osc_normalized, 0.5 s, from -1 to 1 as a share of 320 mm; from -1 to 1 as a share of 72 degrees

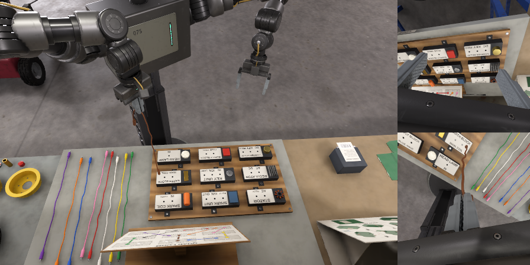R 374 -204 438, 0 0 -100, 22 -98 0, 2. L 420 303 298, 19 -28 -94, 82 57 0, 110. Base. Camera 949 -373 1032, -50 36 -79, 59 81 0

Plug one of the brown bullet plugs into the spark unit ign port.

[0.000, 0.000, 0.000, 0.000, 0.000, 0.000, 0.99, 0.000, 0.001, 0.001, 0.000, 0.000, 0.000, -1.00, 0.000, 0.000, -0.192]
